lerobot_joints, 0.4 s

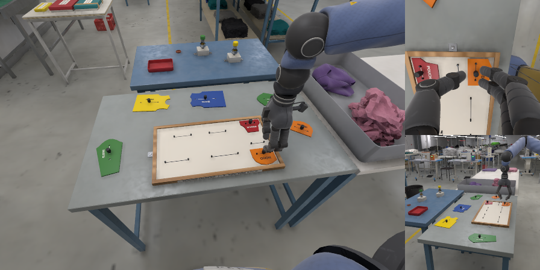R joints 122 55 -125 137 -74 7 -10, 526 -313 76, -2 -2 -100, -100 5 1, 28, tips 0 -26 176, 15 25 178, -15 24 178. Torso joints 612. Base. Camera 132 -17 605, 65 -9 -75, -15 -99 0
{"j1.pos": 122.3, "j2.pos": 55.2, "j3.pos": -125.1, "j4.pos": 136.7, "j5.pos": -73.6, "j6.pos": 6.9, "j7.pos": -10.1, "grip.pos": 18, "thumb_x.pos": 0.0, "thumb_y.pos": -25.8, "thumb_z.pos": 176.4, "index_x.pos": 15.2, "index_y.pos": 24.6, "index_z.pos": 178.0, "middle_x.pos": -15.2, "middle_y.pos": 24.3, "middle_z.pos": 178.1, "t1.pos": 612.1, "forward.pos": 0.0, "left.pos": 0.0, "turn_left.pos": 0.0}

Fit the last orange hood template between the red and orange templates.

{"j1.pos": 124.0, "j2.pos": 62.0, "j3.pos": -127.4, "j4.pos": 130.3, "j5.pos": -76.4, "j6.pos": 6.9, "j7.pos": -9.6, "grip.pos": 18, "thumb_x.pos": 0.0, "thumb_y.pos": -26.0, "thumb_z.pos": 176.4, "index_x.pos": 15.2, "index_y.pos": 24.8, "index_z.pos": 177.9, "middle_x.pos": -15.2, "middle_y.pos": 24.5, "middle_z.pos": 178.1, "t1.pos": 614.0, "forward.pos": 0.0, "left.pos": -0.1, "turn_left.pos": 0.0}
